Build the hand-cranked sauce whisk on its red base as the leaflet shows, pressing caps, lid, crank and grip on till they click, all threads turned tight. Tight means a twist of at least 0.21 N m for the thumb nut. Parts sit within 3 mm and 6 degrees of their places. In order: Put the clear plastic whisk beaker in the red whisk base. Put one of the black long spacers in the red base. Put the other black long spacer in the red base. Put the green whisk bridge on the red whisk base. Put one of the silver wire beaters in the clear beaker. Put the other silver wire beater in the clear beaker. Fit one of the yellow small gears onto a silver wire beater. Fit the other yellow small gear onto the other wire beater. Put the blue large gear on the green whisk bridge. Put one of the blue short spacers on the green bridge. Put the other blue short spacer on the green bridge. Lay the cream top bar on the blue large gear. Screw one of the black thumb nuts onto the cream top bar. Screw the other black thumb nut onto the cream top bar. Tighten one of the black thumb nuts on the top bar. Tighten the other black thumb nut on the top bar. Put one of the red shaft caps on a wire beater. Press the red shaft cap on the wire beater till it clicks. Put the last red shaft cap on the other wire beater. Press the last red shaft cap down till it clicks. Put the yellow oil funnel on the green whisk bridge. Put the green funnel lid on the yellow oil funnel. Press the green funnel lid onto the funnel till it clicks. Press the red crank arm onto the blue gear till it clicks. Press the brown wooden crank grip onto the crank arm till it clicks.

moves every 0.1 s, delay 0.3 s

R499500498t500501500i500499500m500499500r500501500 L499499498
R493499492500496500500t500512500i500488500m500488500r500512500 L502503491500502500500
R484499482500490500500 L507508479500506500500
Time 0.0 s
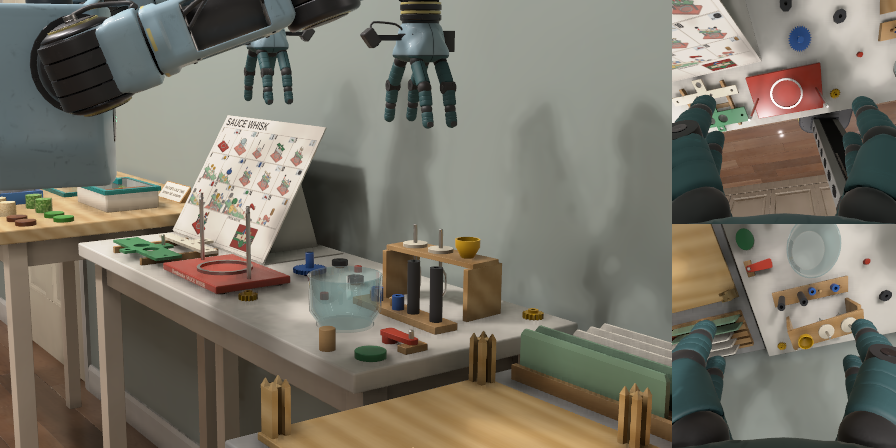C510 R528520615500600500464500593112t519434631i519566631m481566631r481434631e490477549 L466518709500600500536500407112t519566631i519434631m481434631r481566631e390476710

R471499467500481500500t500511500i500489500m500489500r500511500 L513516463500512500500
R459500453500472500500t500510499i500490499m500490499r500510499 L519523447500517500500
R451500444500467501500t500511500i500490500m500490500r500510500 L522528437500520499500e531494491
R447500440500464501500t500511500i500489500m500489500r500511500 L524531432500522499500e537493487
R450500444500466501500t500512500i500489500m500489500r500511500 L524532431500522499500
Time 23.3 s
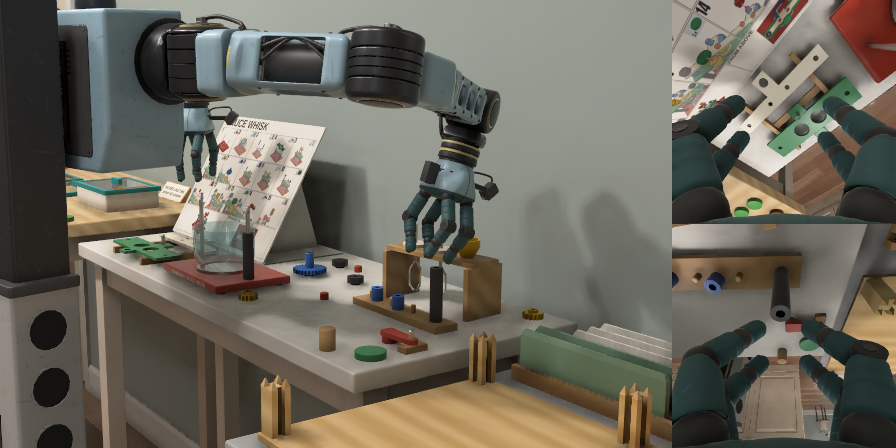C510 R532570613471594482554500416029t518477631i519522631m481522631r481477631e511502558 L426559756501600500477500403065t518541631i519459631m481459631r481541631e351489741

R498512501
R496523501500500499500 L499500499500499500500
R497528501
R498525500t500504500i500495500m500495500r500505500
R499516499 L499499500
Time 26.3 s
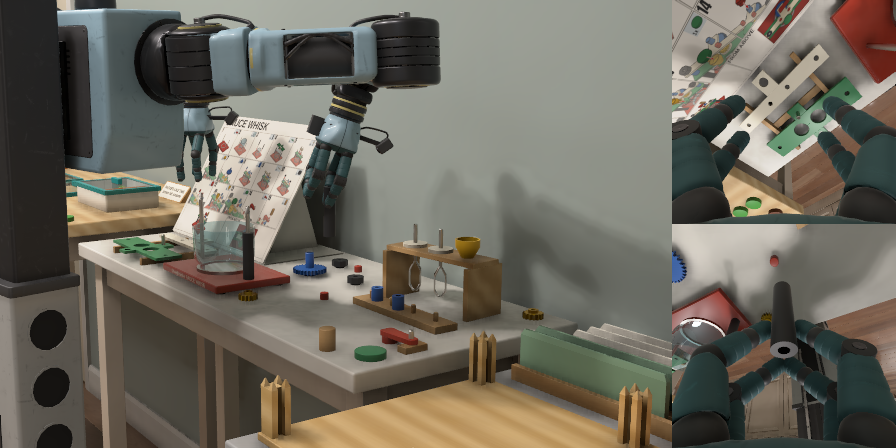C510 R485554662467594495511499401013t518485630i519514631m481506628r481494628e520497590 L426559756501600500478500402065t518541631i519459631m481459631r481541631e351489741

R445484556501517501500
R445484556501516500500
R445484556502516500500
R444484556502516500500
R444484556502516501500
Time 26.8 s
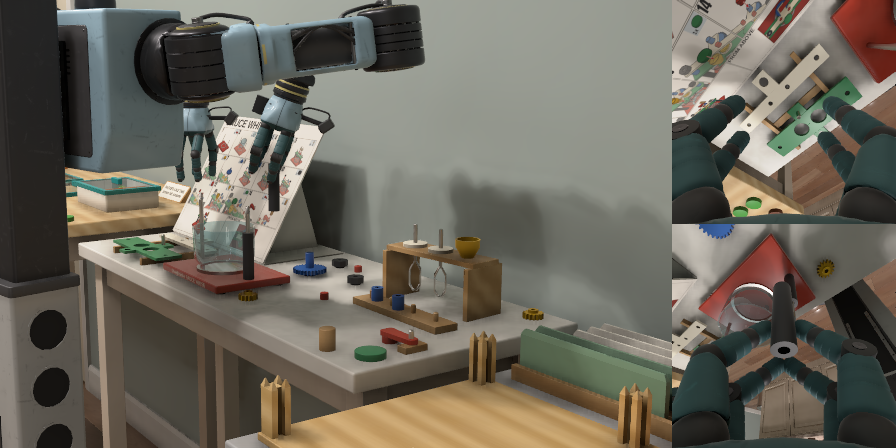C510 R460548687466594503487498401013t518485630i519514631m481506628r481494628e514491618 L426559756501600500478500402065t518541631i519459631m481459631r481541631e351489741

R445484555502516501500
R449485552501516500500
R454487546501514500500
R465493535502511500500
R477501523502507500500
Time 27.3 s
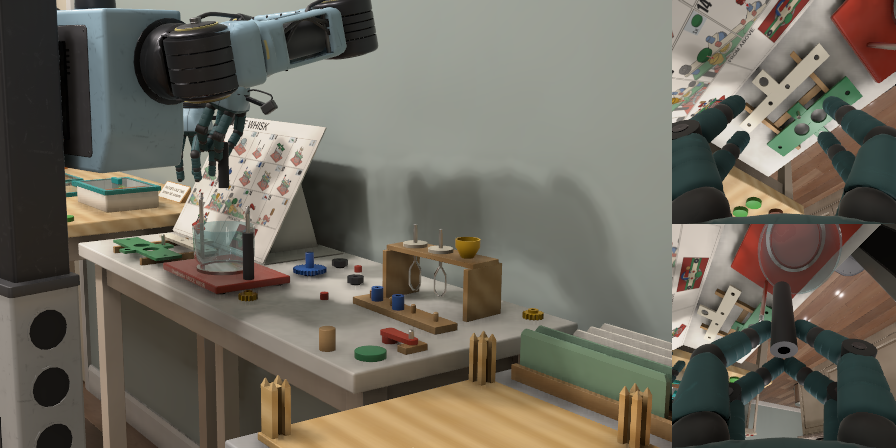C510 R436541712468594511464498407013t518485630i519514631m481506628r481494628e496487642 L425559756501600500478500402065t518541631i519459631m481459631r481541631e351489741

R489510511
R497514504
R500512500t500507498i500487495m500497499r500503499
Rt500504499i500492497m500502501r500499501
hold
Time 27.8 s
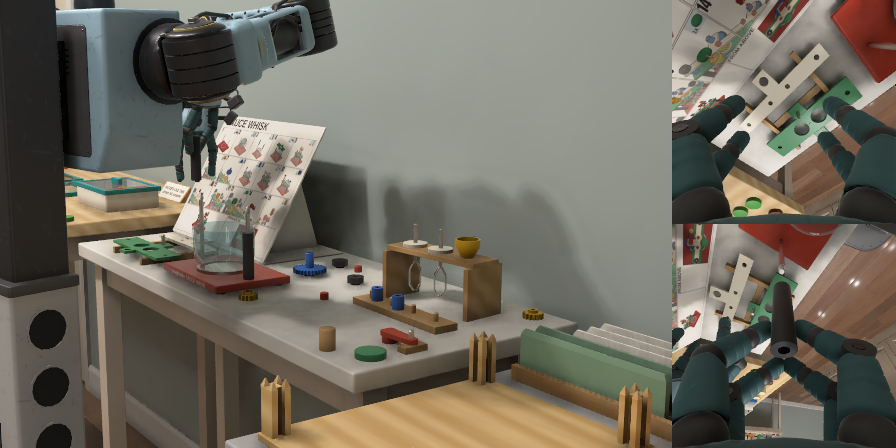C510 R426542722470594514455499411013t518485630i519514631m481506628r481494628e485487650 L425559756501600500478500402065t518541631i519459631m481459631r481541631e352489741

Rr500499500
R500499498i500492497
Rr500499500
R504501496500501500500
R507502494
R507504494
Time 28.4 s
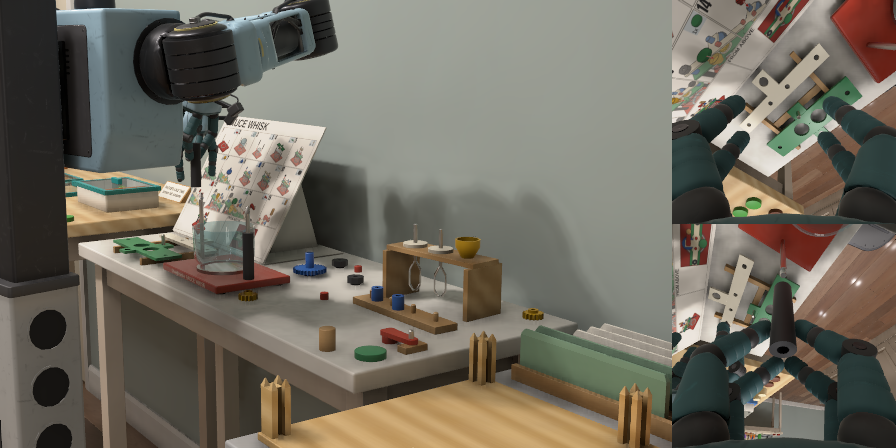C510 R426544722470594515455499411014t518484631i519515631m481508629r481492628e485488650 L425559756501600500478500402065t518541631i519459631m481459631r481541631e351489741

R505506495
R502508497
R500509498
R499509499
R500509498
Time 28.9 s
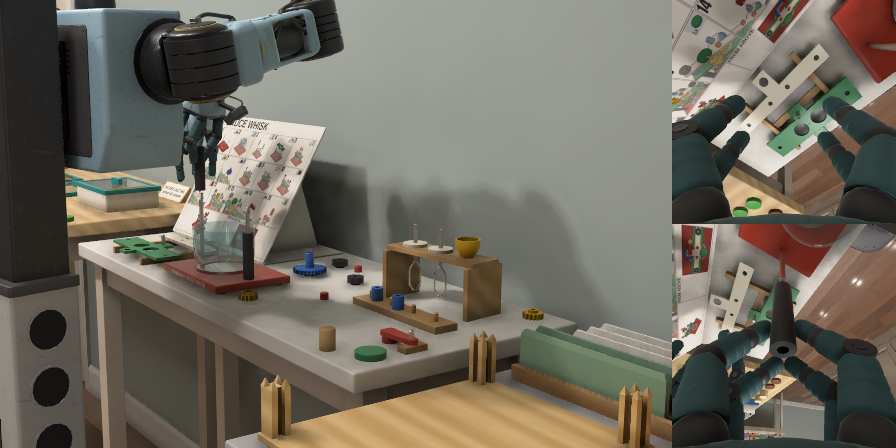C510 R428546721470594515454499411014t518484631i519515631m481508629r481492629e487489649 L426559756501600500478500402065t518541631i519459631m481459631r481541631e351489741

R500508498
R500508498
hold
R500503499
hold
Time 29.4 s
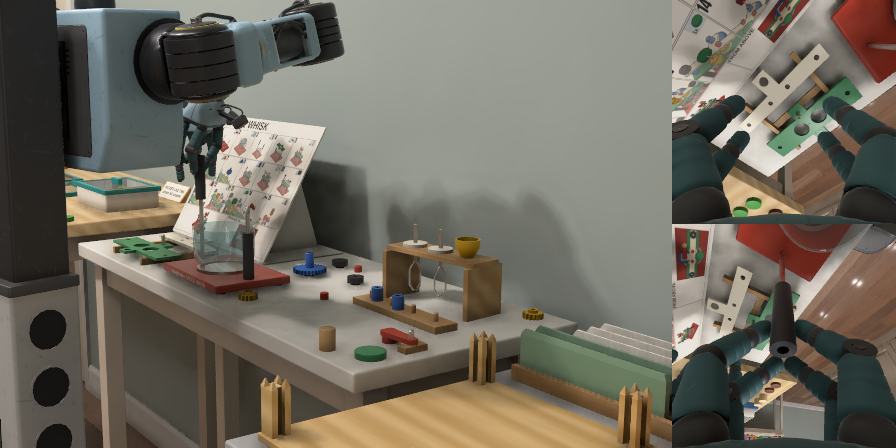C510 R428550721470594515454499411014t518484631i519515631m481508629r481492629e487491649 L425559756501600500478500402065t518541631i519459631m481459631r481541631e351489741

hold
hold
R500510498
R500522498
R500534498
R500539498r500501500
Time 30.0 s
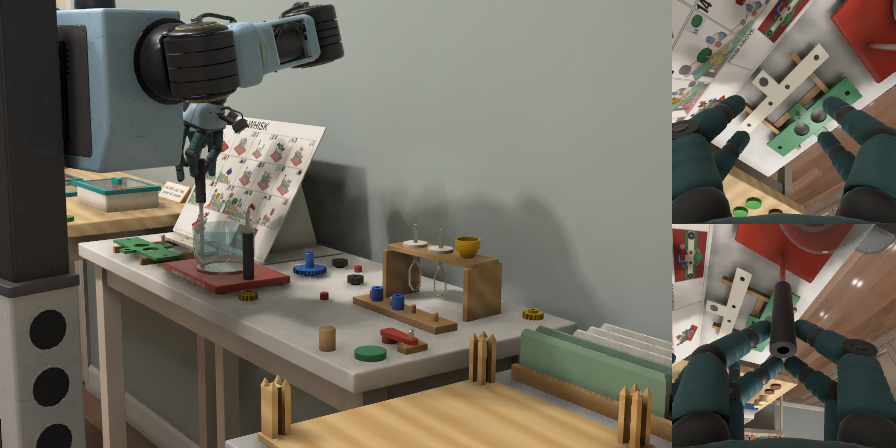C510 R428552721470594515454499411014t518484631i519515631m481508629r481492629e487492649 L425559756501600500478500402065t518541631i519459631m481459631r481541631e351489741

R500542498i500491496m500499499
R500541498t500507498i500489496m500497499r500503499
R500537498t500508498i500487495m500495498r500505498e494516504
R500532498t500509497i500486494m500494497r500506497
R500524498t500510497i500485494m500494497r500506497
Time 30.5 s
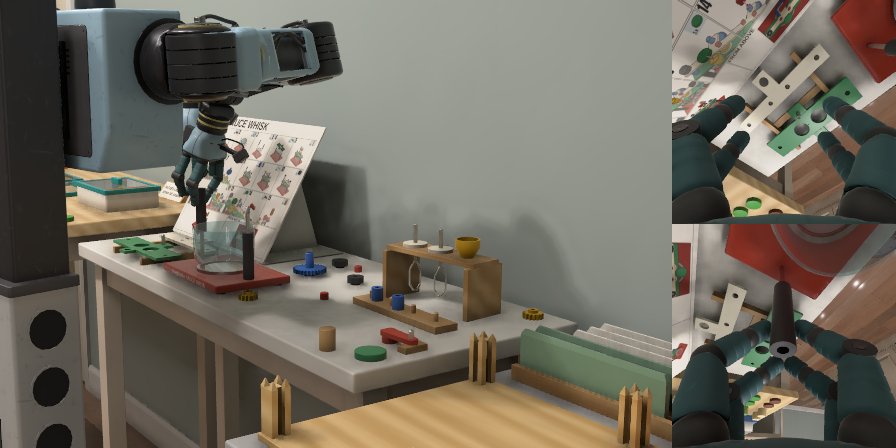C510 R428569721470594515454499411014t518484631i519515631m481507628r481493629e486500650 L425559756501600500478500402065t518541631i519459631m481459631r481541631e351489741

R500516498t500509497
R500508498t500507498i500488496m500498499r500502499
Rt500503499i500493498m500502501r500498501
Rt500502499i500495498m500504501r500496501
Rt500503499i500494498m500502501r500498501
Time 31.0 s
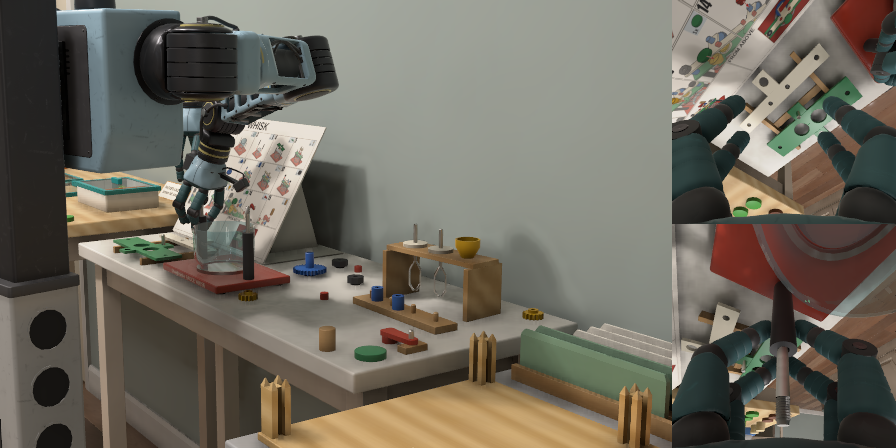C510 R428580721470594515454499411013t518485631i519514631m481506628r481494628e485504651 L425559756501600500478500402065t518541631i519459631m481459631r481541631e351489741

Rt500505498i500492497m500499500r500501500
R500500499m500497499r500503499
R500499499t500502500i500498500m500499500r500501500
R500497499t500498500i500501500m500502500r500498500
R500492499t500496500i500503500m500505500r500495500
R500486498t500494500i500505500m500507501r500493501
R500470498t500494500i500507500m500510501r500490501
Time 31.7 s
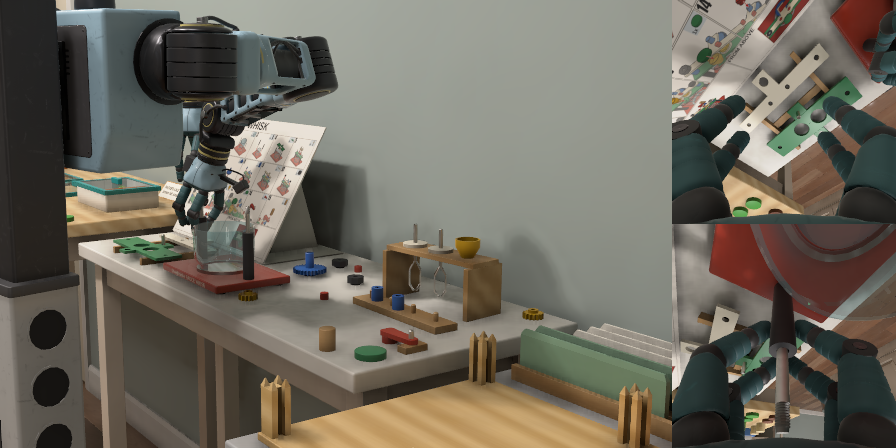C510 R428580721470594515454499411015t518484631i519515631m481507628r481492629e485504651 L425559756501600500478500402065t518541631i519459631m481459631r481541631e351489741

R501454498t500497500i500505500m500510502r500491502 L500499498
R502444497r500492502
R506445495m500505501r500495501
R517458487499502499500m500503501
R531473480497504498500t500504500i500495500m500497501r500504500 L499501497500502500500
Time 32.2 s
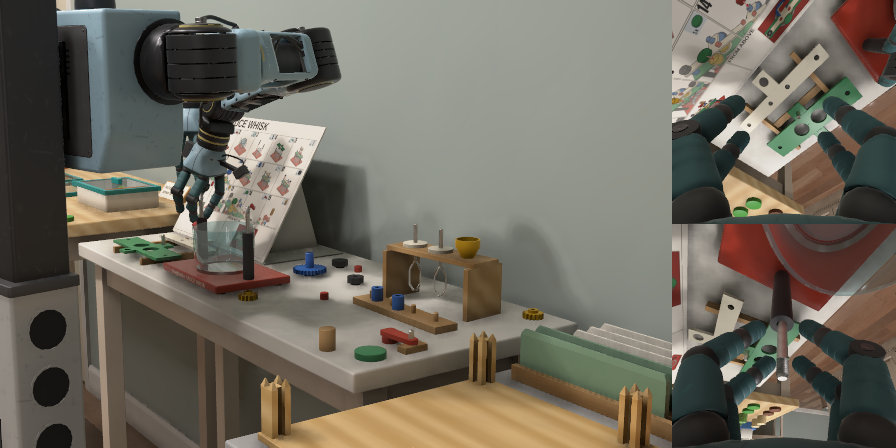C510 R428568721470594515454500411028t518477631i519522631m481518630r481482630e487497650 L426559756501600500478500402065t518541631i519459631m481459631r481541631e351489741

R546488470496507497500 L494508489500509500500
R557498463495508497500t500504500i500495500m500495500 L487518478501519500500
R563502459495508496500t501500500i500499500m500498500r500501500 L477531464501531500500
R564504458494508496500t500504499i500493498m500493498r500506498 L471540454500540500500
R564504458494508495500t500502500i500499500m500499500r500501500 L468543451500543501500e474524493
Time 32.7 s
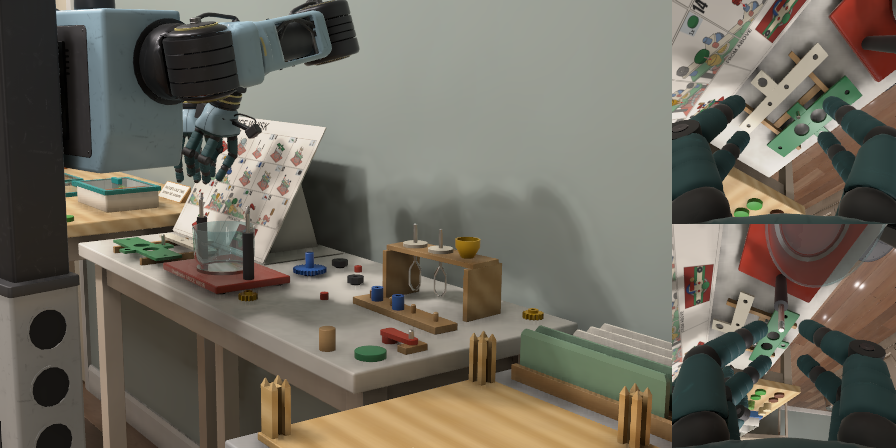C510 R441554714473595514449499414022t518480631i519518631m481519631r481482631e498488640 L424561754501600500472500404065t518541631i519459631m481459631r481541631e349490740

R565505458494509495500t500504499i500494498m500494498r500506498 L470541454499540500500e479523493
R565505458495509495500t500500501i500502501m500502501r500498501 L479536466499529500500e488516496
R566504458495509496500t500500501 L487529479499518500500e497509499
R566505458495509496500 L495518490e502504502
R566505457495509495500 L498508496500503500500e502503501
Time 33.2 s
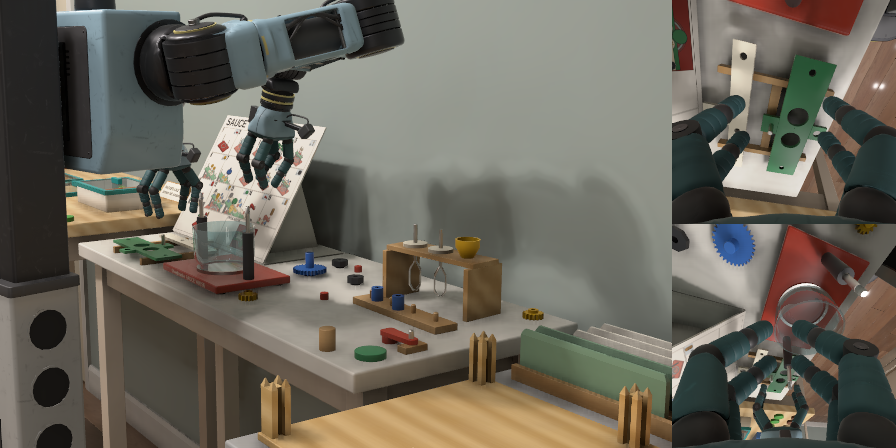C510 R469555696481598511438496422013t518484630i519514630m481514630r481486630e512486619 L412579736501600500423501436065t518541631i519459631m481459631r481541631e339499737

R565505457495509495500m500501500
R565504457495509495500
R565505458495509495500e504502461
R565504458496509494500e502503464
R565505458496509494500e500503467
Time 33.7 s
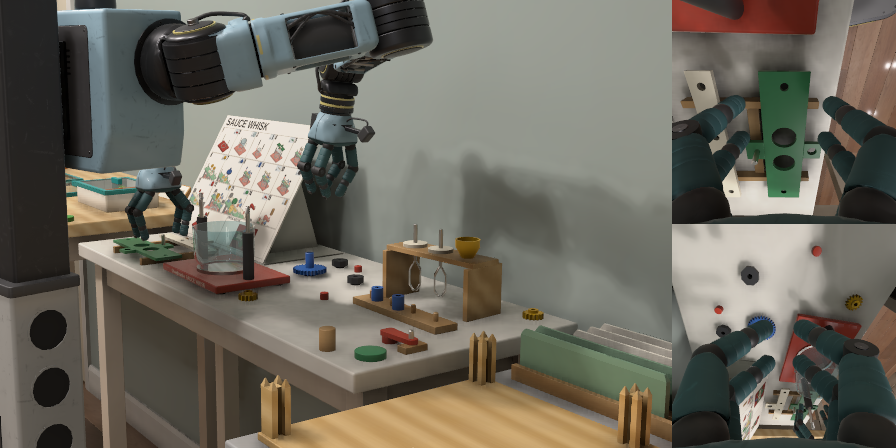C510 R498557678488599507427496432016t518483631i519516631m481516631r481484631e518487598 L410585732501600500417500445065t518541631i519459631m481459631r481541631e339501737

R563505459496508494500e499505471
R556504463497508495500e498503476
R547504469497506495500e499504485
R531509479498504497500
R517515487498503498500
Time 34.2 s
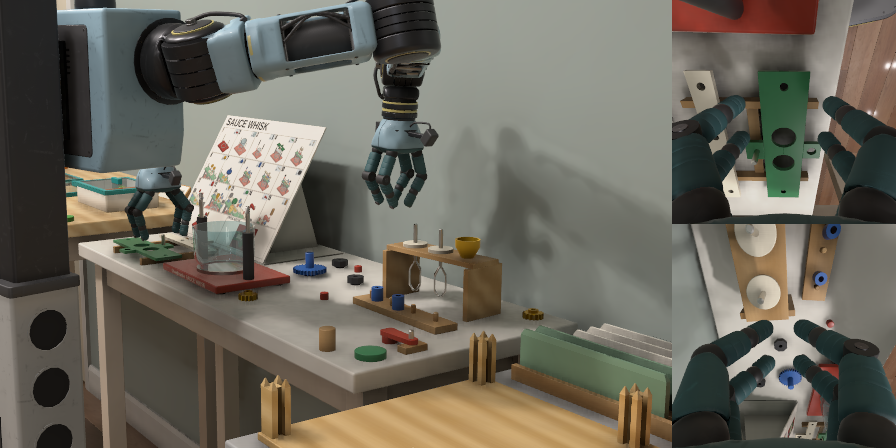C510 R527558660496600503419498442016t518483631i519516631m481516631r481484631e519489583 L410585732501600500417500445065t518541631i519459631m481459631r481541631e339500737

R507513494
hold
hold
hold
hold
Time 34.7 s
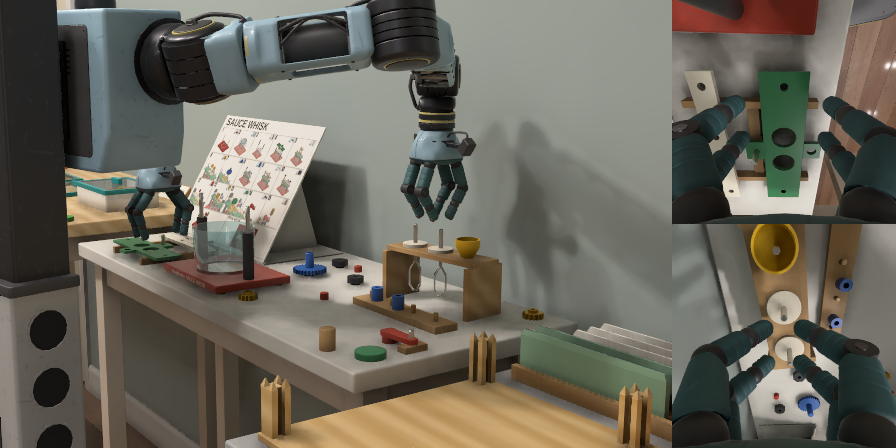C510 R538563653499600500415500447016t518483631i519516631m481516631r481484631e519491581 L410585732501600500417500445065t518541631i519459631m481459631r481541631e339500737

hold
R499500500 L499500500
hold
L499500500
R499499500
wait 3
L499508500
L499516500501500501500e507507502
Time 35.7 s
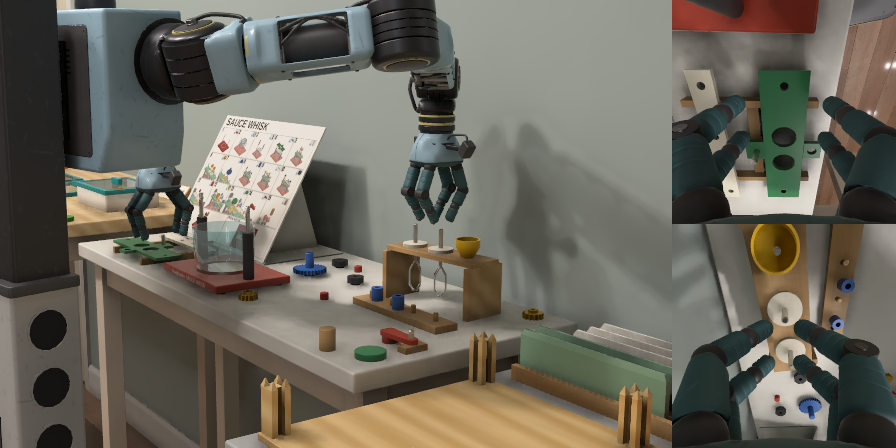C510 R538563654500600500415500447016t518483631i519516631m481516631r481484631e519491581 L410585732501600500417500445065t518541631i519459631m481459631r481541631e339500737

L499522500e509510503
L500522499e511509504
L500519499
L499516499t500494500i500506500m500506500r500494500
L499510499t500497500i500504500m500504500r500496500
L499504499t500488499i500517498m500518498r500482498
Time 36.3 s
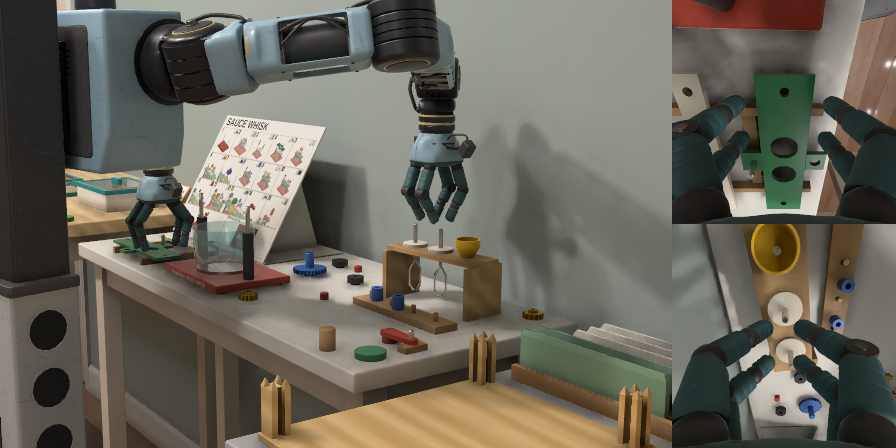C510 R538563654500600500415500447016t518483631i519516631m481516631r481484631e519491581 L410593732499600500417500445065t518541631i519459631m481459631r481541631e343503739

Lt500495500i500505500m500505500r500495500
Lt500499500i500501500m500501500r500501500
Lt500490498i500516497m500516497r500484497
Lt500479495i500532490m500532490r500468490
Lt500472491i500542483m500542483r500458483
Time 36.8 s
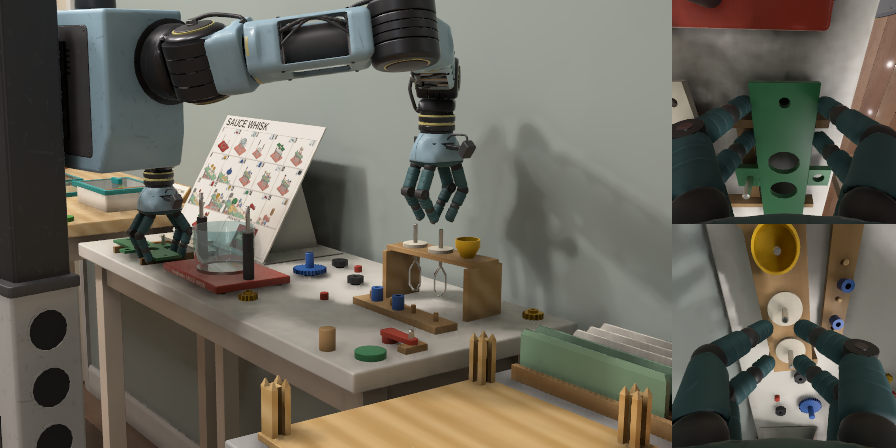C510 R538563654500600500415500447016t518483631i519516631m481516631r481484631e519491581 L410596732500600500417500445051t518534631i519466631m481467631r481534631e343504739

Lt500473492m500541484r500459484
L499495499
L500489500
L500475500
L500460499
L499444499
L499433499
L499428499
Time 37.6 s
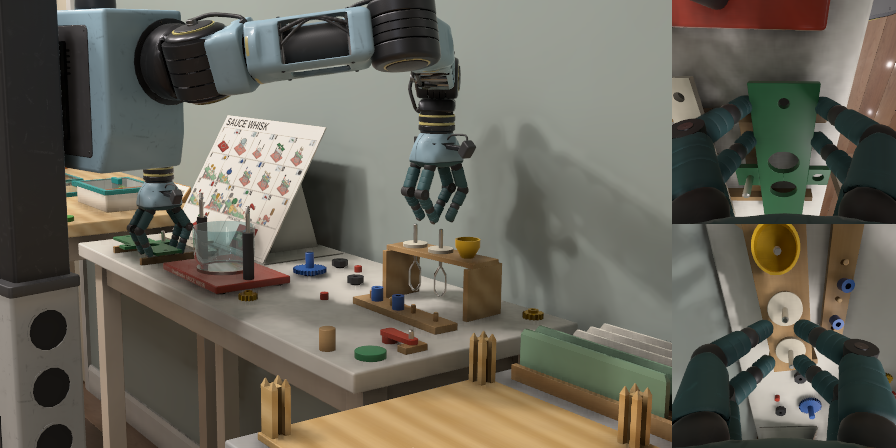C510 R538563654500600500415500447016t518483631i519516631m481516631r481484631e519491581 L410591733500600500417500444049t518532630i519467631m481467631r481533631e340503738

L501431498
L507443494
L516457487
L530474476e537480516
L543487466e553477520
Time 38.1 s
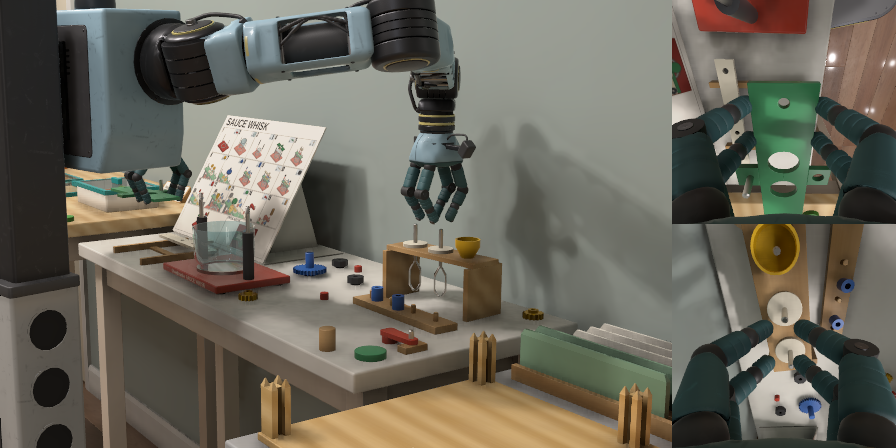C510 R538563654500600500415500447016t518483631i519516631m481516631r481484631e519491581 L410562732501600501417501444049t518532630i519467631m481467631r481533631e334498735

L552496459e567477519
L556500455e577480513
L558501453
L558501453
L558501452
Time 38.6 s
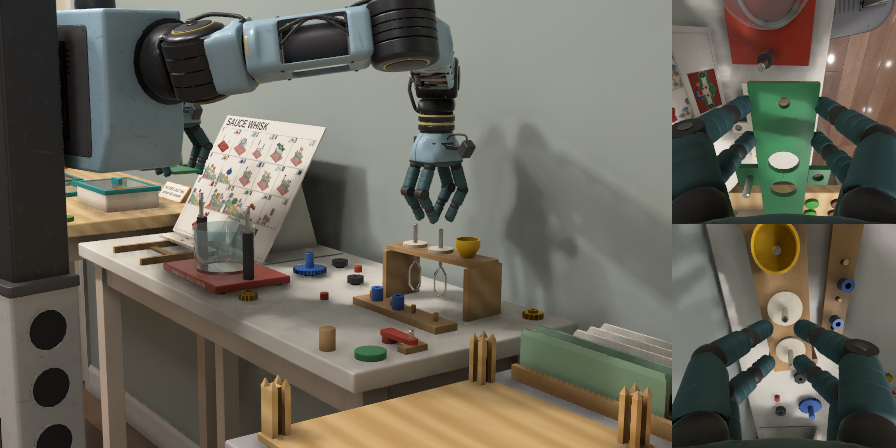C510 R538563654500600500415500447016t518483631i519516631m481516631r481484631e519491581 L427553720499600501417500444049t518532630i519467631m481467631r481533631e358489742

L557501453
L553501456
L547501462e555499478
L533505472
L521510483
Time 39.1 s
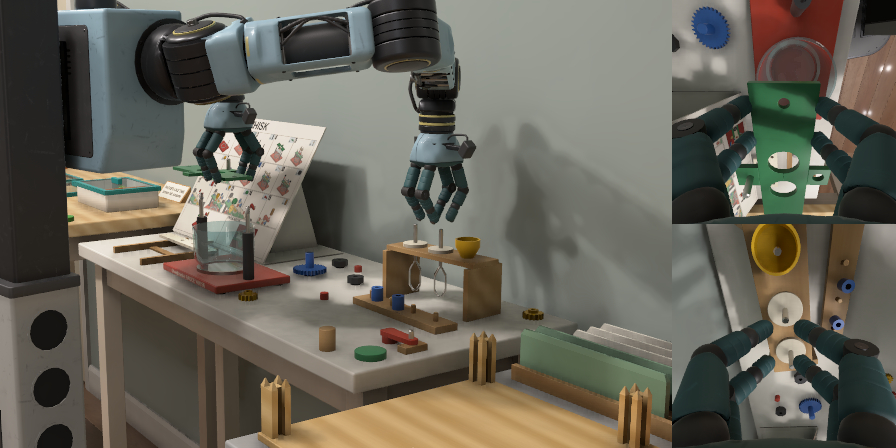C510 R538563654500600500415500447016t518483631i519516631m481516631r481484631e519491581 L453553700499600501417499444049t518532630i519467631m481467631r481533631e392486738

L509514492
L502515497
R498499500 L499511500
L499505500500500499500
hold
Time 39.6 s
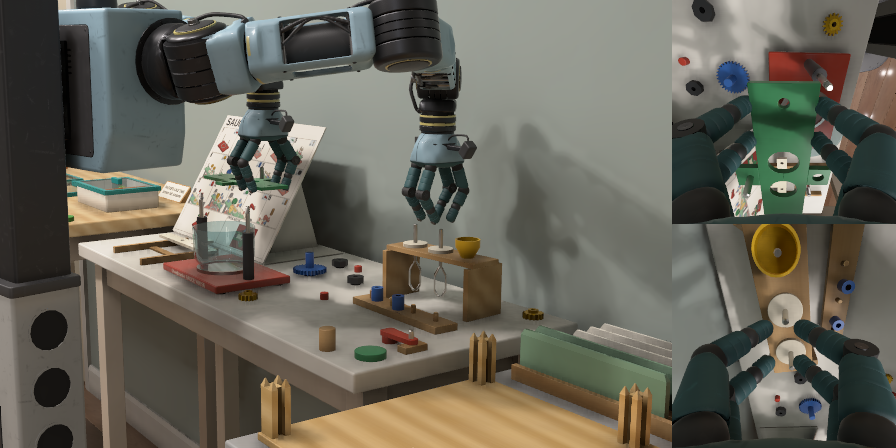C510 R538563654500600500415500447016t518483631i519516631m481516631r481484631e519490581 L465557690499600500417500444049t518532630i519467631m481467631r481533631e404488733

hold
hold
hold
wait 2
L498499501
hold
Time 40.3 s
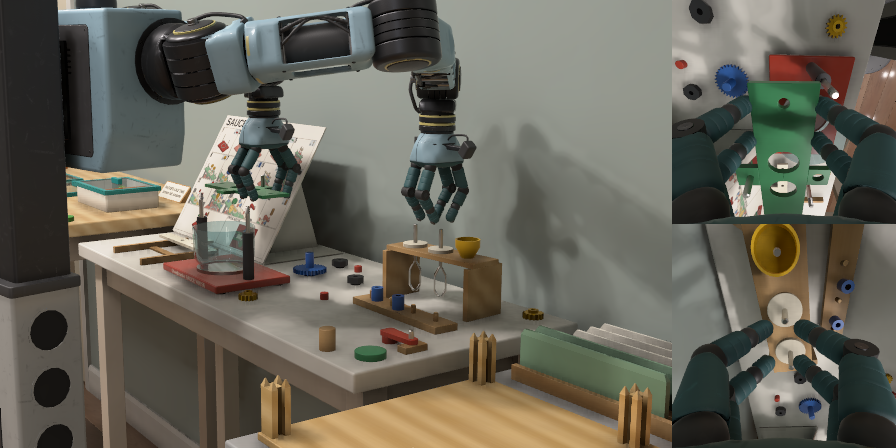C510 R538563654500600500415500447016t518483631i519516631m481516631r481484631e519491581 L465559690500600500417500444049t518532630i519467631m481467631r481533631e404489733

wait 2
L490500494
L482501489501501500500
L476501484
L475501484501501500500
L480503487501501500500
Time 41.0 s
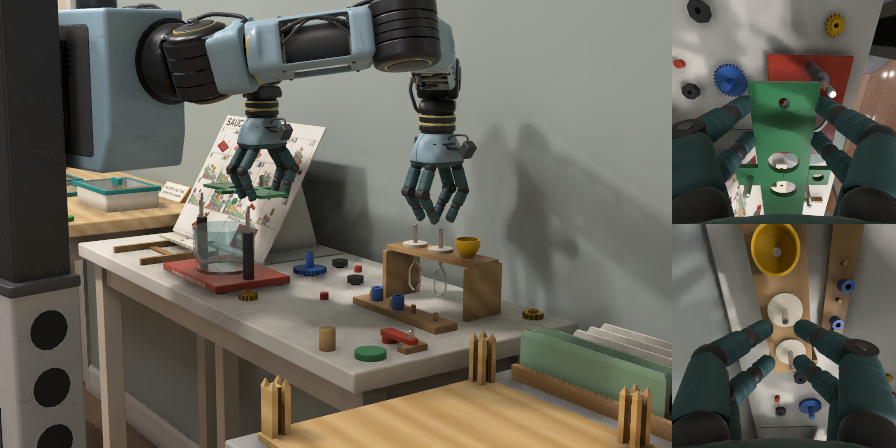C510 R538563654500600500415500447016t518483631i519516631m481516631r481484631e519491581 L463560689500600500417500445049t518532630i519467631m481467631r481533631e403488734

L486505491
L493507496
L497509498
L498509500
L498509500
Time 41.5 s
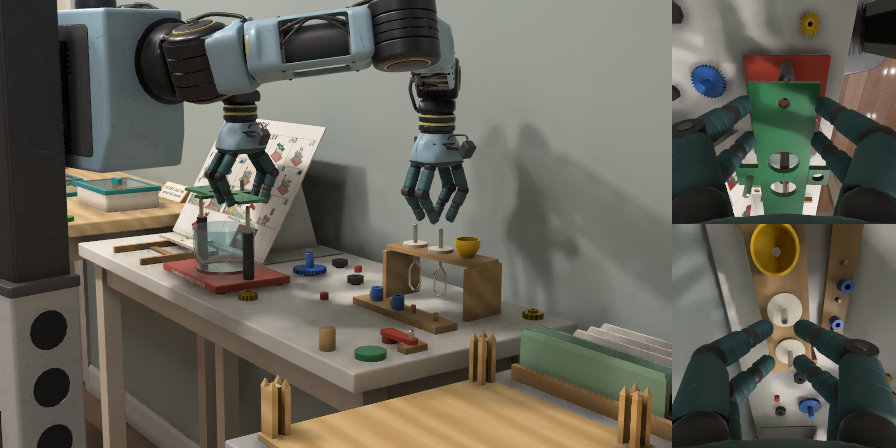C510 R538563653500600500415500447016t518483631i519516631m481516631r481484631e519491581 L455561684501600502416501446049t518532630i519467631m481467631r481533631e402488734

L498509500
L499509500
L499506500
hold
hold
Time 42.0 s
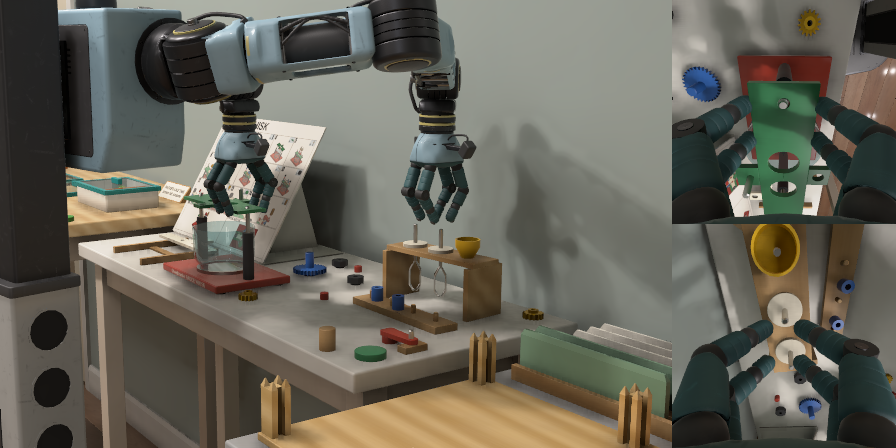C510 R538563654500600500415500447016t518483631i519516631m481516631r481484631e519491581 L455566683500600502416501446049t518532630i519467631m481467631r481533631e402490734

hold
L498505500
L498510500
L499514500e504504498
L499514500
L498513500
